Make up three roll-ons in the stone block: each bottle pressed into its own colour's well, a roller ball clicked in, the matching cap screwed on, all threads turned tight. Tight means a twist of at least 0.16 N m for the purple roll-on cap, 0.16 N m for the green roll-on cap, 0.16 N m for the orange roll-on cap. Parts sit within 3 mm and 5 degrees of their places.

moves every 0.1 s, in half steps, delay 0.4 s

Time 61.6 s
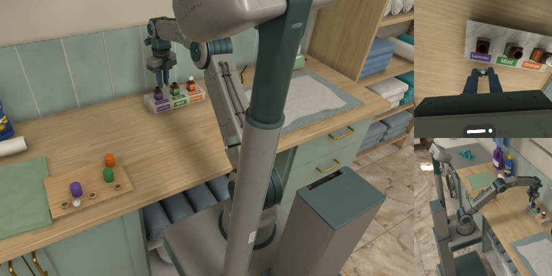C540 R468666529500600499570501572020e510598455

hold
R501500502
hold
hold
R501508497
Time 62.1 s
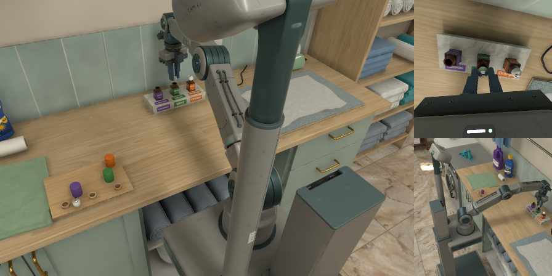C540 R476668542500600500571500571020e511608462

R501514497
R501516497
R500516500
R500516500
R500520500
R500524500
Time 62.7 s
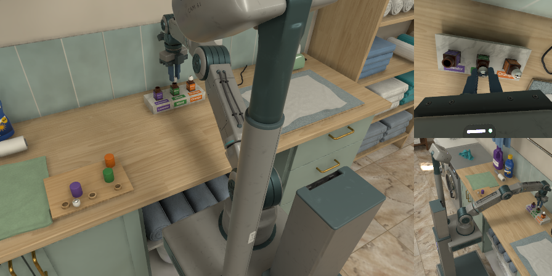C540 R476670542500600500571500571020e511608462

R502526499
R500528500498500501500
R500524500
R500512500
R500498500
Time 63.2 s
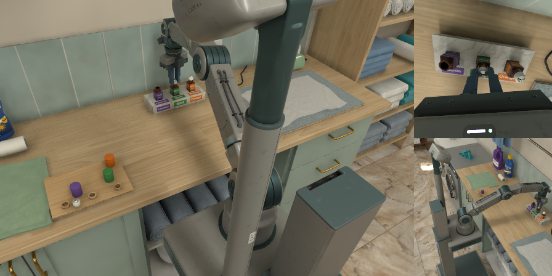C540 R476673542500600501571500571020e511608462

R500496500
hold
hold
R500496500500500500515
hold
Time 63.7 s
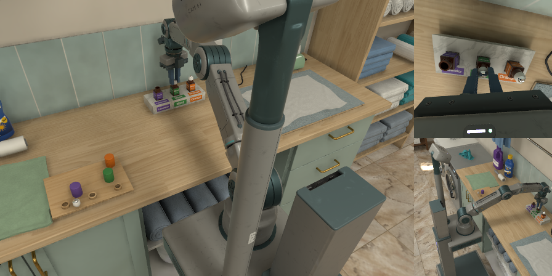C540 R476673542500600500571500571020e511608462

hold
hold
R502492499
R501474497
R493464479500498500500
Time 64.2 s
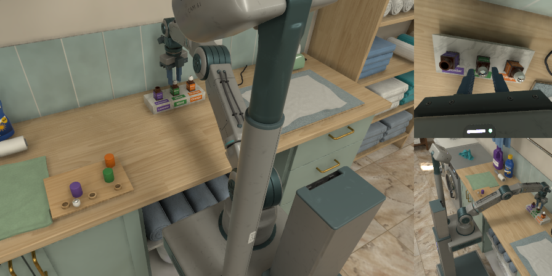C540 R476672542500600500571500571035e511608462

R477466449
R464476417500496500500
R457490398500496500500
R455502391498496501500e504424435
R456510388498496501500e503434437
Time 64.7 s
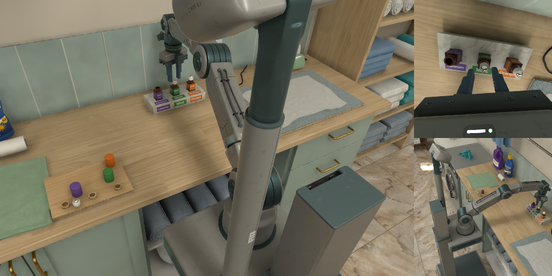C540 R474667538500600500570500571035e511602458

R453510387498496501500e499444439
R453510387500496500500
R451510388500496500500
R454512389498496501500
R454512389498496501500
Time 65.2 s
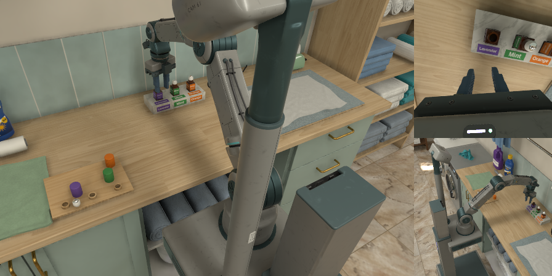C540 R463667511500600499568501573035e512584442

R454512389498496501500
R453510387500496500500
R453510387500496500500
R453510387500496500500
R454512389498496501500
